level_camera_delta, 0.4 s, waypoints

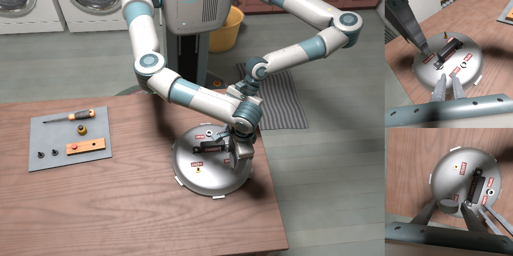R 170 1005 509, 0 100 0, -19 0 98, 76. L 160 1050 648, -34 79 -51, -83 0 56, 18. Base. Camera 1109, 2 85 53, 100 -3 0

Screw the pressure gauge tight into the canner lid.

R500500500500477500500 L500506500501500499501 B500500500
